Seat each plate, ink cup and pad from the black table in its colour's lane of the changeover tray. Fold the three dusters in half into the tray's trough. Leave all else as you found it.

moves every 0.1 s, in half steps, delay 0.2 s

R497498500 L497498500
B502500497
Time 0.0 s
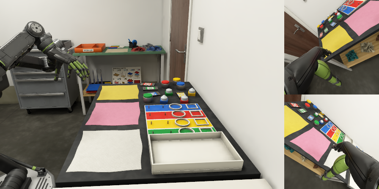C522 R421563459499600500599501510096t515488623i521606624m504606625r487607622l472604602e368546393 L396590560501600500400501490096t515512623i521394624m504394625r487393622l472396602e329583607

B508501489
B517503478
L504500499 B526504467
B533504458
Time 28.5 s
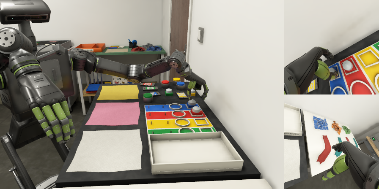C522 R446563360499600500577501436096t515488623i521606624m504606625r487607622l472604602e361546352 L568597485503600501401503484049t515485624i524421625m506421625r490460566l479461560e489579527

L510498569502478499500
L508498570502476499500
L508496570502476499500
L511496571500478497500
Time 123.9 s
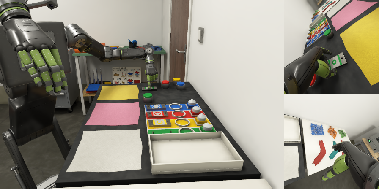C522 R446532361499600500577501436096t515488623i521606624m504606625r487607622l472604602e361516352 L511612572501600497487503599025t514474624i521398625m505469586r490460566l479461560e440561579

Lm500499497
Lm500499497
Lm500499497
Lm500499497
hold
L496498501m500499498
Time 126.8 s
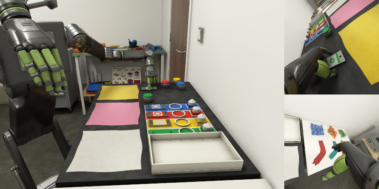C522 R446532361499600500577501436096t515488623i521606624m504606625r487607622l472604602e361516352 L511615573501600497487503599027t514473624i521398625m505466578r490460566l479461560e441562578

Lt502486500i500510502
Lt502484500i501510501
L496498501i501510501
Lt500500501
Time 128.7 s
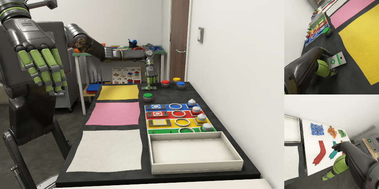C522 R446532361499600500577501436096t515488623i521606624m504606625r487607622l472604602e362516352 L511615573501600497487503599021t514474626i522409628m506466573r490460566l479461560e441562578

Li499494499m500498498
Li500492498m500498498
Li501495499m500498498
Li501499500m500498498
Li501499500m500498498
Lm500498498
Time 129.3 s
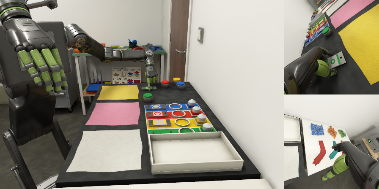C522 R446532361499600500577501436096t515488623i521606624m504606625r487607622l472604602e362516352 L511615573501600497487503599026t514473625i522402627m506464568r490460566l479461560e441562579

Lm500498498
Lm500498498
Li500501500
L497498502m500499499
L497496507
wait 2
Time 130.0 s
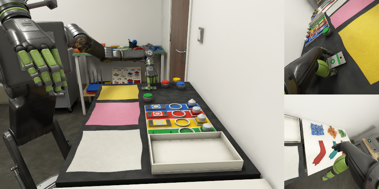C522 R446532361499600500577501436096t515488623i521606624m504606625r487607622l472604602e361516352 L511615574501600497487503599027t514473625i522403627m505460564r490460566l479461560e441561579

hold
Lt501489499i499499499
Lt505472492i499510502
Lt505471490i499511501
Lt505471488i500513502
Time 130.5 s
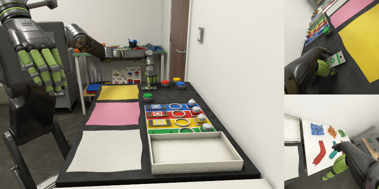C522 R446532361499600500577501436096t515488623i521606624m504606625r487607622l472604602e361516352 L511615574501600497486503599019t515465625i522404627m505460564r490460566l479461560e441561579

Lt505471486
Lt504472485
Lt504472483
Lt504472482
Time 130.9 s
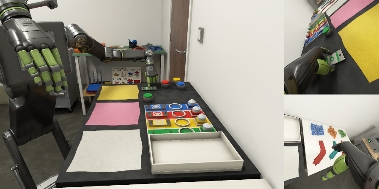C522 R446532361499600500577501436096t515488623i521606624m504606625r487607622l472604602e361516352 L511615574501600497486503599012t517456622i523397625m505460564r490460566l479461560e441561579

L497500500t505473482
Lt506475480
hold
hold
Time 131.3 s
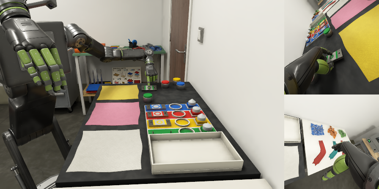C522 R445532361499600500577501436096t515488623i521606624m504606625r487607622l472604602e362516352 L511614575501600495486505599000t517445615i522401626m505460564r490460566l479461560e441561579

Lt497511506i500501500l499500500
Lt496522509i500501500
Lt499520508
Lt501516504
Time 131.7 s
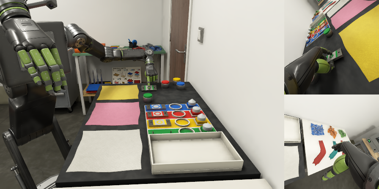C522 R445532361499600500577501436096t515488623i521606624m504606625r487607622l472604602e361516352 L511614574501600495487505599006t516451619i523401626m505460564r490460566l478461560e441561579

Lt498513502
Lt496513501
hold
Lt498505500
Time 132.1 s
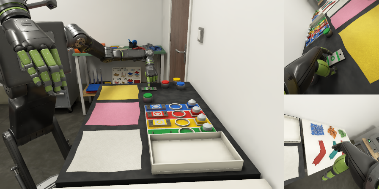C522 R446532361499600500577501436096t515488623i521606624m504606625r487607622l472604602e362516352 L511614574501600495487505599026t515471623i523401626m505460564r490460566l478461560e441561578

hold
hold
L497496500
L497490500
L498484501
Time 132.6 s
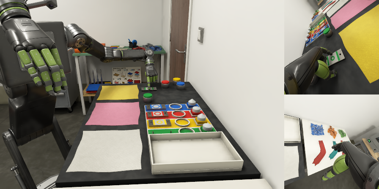C522 R446532361499600500577501436096t515488623i521606624m504606625r487607622l472604602e362516352 L511614574501600496487504599031t513476623i523401626m505460564r490460566l478461560e441561579

L498480501t500499500
L497482500t501497501
L497486500t502496501
hold
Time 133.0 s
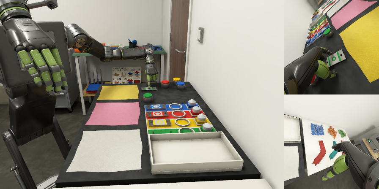C522 R446532361499600500577501436096t515488623i521606624m504606625r487607622l472604602e361516352 L511611574501600497487503599031t513476623i523401626m505460564r490460566l478461560e440560579

hold
Lt501499500
Lt501499500
Lt500508500i498498500
Lt501494500
Li498498499
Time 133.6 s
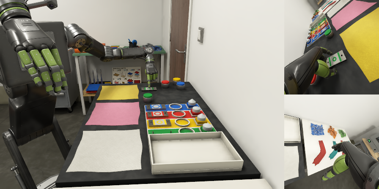C522 R446532361499600500577501436096t515488623i521606624m504606625r487607622l472604602e361516352 L511610574501600497487503599027t515472624i523401626m505460564r490460566l478461560e440560579

Li500498499
hold
hold
hold
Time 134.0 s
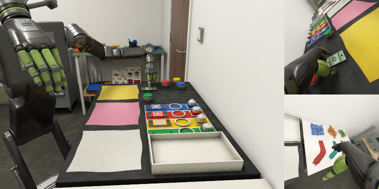C522 R446532361499600500577501436096t515488623i521606624m504606625r487607622l472604602e361516352 L511610574501600497487503599021t516466624i521401626m505460564r490460566l478461560e440560579

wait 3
L497498495503502500500
L496500491507502503500
L497504490508502501500
L497506490507502500500
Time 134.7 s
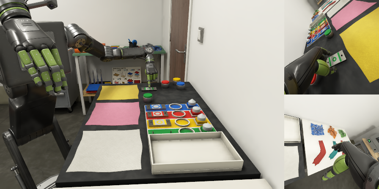C522 R446532361499600500577501436096t515488623i521606624m504606625r487607622l472604602e361516352 L511610574501600498487503599021t516466624i521401626m505460564r490460566l478461560e440560579

L497508495504502499500
L497506500
hold
hold
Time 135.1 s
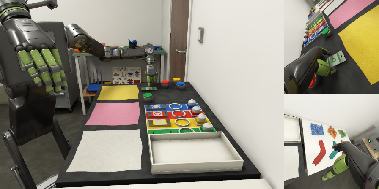C522 R446532361499600500577501436096t515488623i521606624m504606625r487607622l472604602e361516352 L511612572500600503489497599021t516466624i521401626m505460564r490460566l478461560e440560579

hold
Li500493498
hold
Li500492497
Li500495498
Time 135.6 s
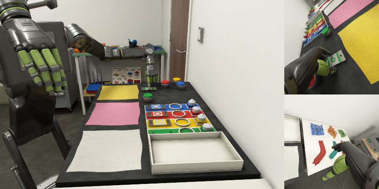C522 R446532361499600500577501436096t515488623i521606624m504606625r487607622l472604602e361516352 L511613572500600503489497599023t516466624i521396625m505460564r490460566l478461560e440560579

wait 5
L499498498
L499500498
L499502498
L499502498
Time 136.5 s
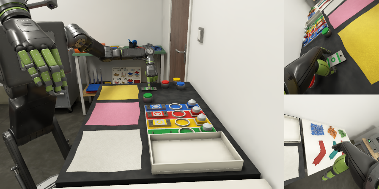C522 R446532361499600500577501436096t515488623i521606624m504606625r487607622l472604602e361516352 L511613572500600503489497599025t516466624i521394624m505460564r490460566l478461560e440561579

L497502500
L497502500
L497504500
hold
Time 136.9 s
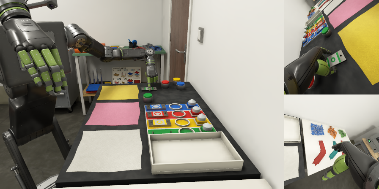C522 R446532361499600500577501436096t515488623i521606624m504606625r487607622l472604602e361516352 L511614572500600503489497599025t516466624i521394624m505460564r490460566l478461560e440561579

L497502500
L497502500
L497502500
L497502500
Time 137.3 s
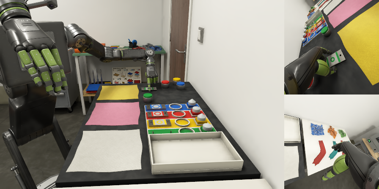C522 R446532361499600500577501436096t515488623i521606624m504606625r487607622l472604602e361516352 L511615572500600503489497599025t516466624i521393624m505460564r490460566l478461560e441561579

L497502500
L497498500t499499500
Lt499496498
Lt498496498
Lt498497498
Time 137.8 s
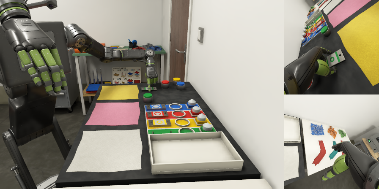C522 R446532361499600500577501436096t515488623i521606624m504606625r487607622l472604602e361516352 L511616572500600503489497599024t516466624i521393624m505460564r490460566l478461560e441561579

L497496500t500501500
Lt501502501
Lt502502502
L497496500t501502502
L498494501497500500500
L498492501t500501500
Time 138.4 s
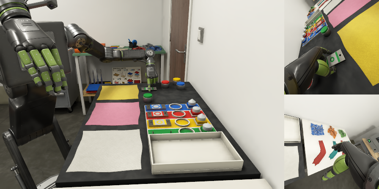C522 R446532361499600500577501436096t515488623i521606624m504606625r487607622l472604602e361516352 L511615572500600503489497599023t515465624i521393624m505460564r490460566l478461560e441561579

L497494500
hold
hold
Li500503501
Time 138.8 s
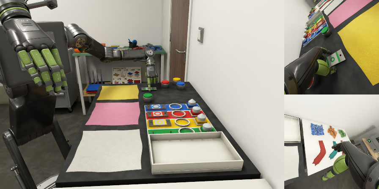C522 R446532361499600500577501436096t515488623i521606624m504606625r487607622l472604602e361516352 L511615572500600501489499599025t516466624i521393624m505460564r490460566l478461560e441561579

Li501501500
Li501505502
hold
hold
Li500502500
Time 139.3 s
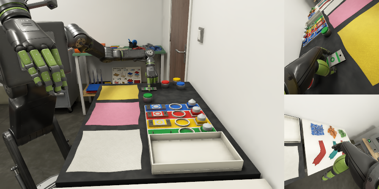C522 R446532361499600500577501436096t515488623i521606624m504606625r487607622l472604602e361516352 L511615572500600501489499599022t516466624i522399626m505460564r490460566l478461560e441561579

hold
Li500503501
Li499509502
Li499512502
Li499511502
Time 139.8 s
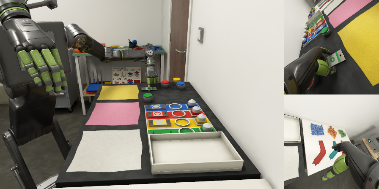C522 R446532361499600500577501436096t515488623i521606624m504606625r487607622l472604602e361516352 L511615572500600501489499599021t516466624i522400626m505460564r490460566l478461560e441561579

hold
Lt501496499
L497500502497500500500
Lt500496499
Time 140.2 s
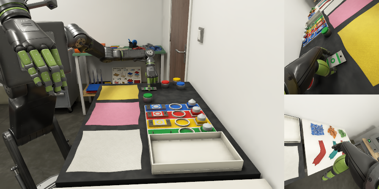C522 R446532360499600500577501436096t515488623i521606624m504606625r487607622l472604602e361516352 L511615571500600501489499599019t516467624i521405627m505460564r490460566l478461560e441561579

Lt500496499
hold
hold
Lt502485496
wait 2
Lt501488497i500508501
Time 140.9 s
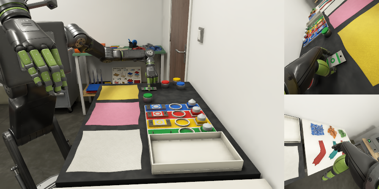C522 R446532361499600500577501436096t515488623i521606624m504606625r487607622l472604602e362516352 L511615572500600500489500599018t515465624i521405627m505460564r490460566l478461560e441562578

Lt501489497i500510501
hold
hold
hold
